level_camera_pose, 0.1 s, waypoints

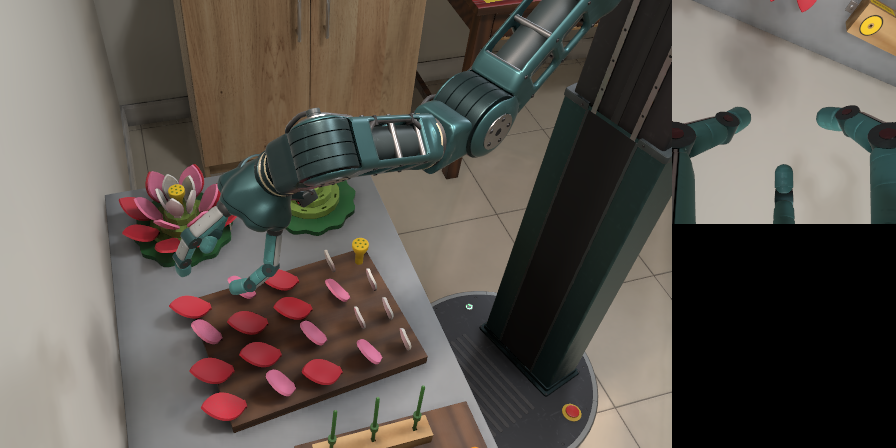R -135 678 549, -53 80 -27, 22 -18 -96, 66, tips 0 -42 153, 36 21 153, -36 21 153. Base. Camera 1057, 2 74 68, 100 -3 0
R466670387447580473522482404066t500500500i500500500m500500500 B500500500

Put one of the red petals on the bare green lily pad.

R464668384447581473522482404066t500499500
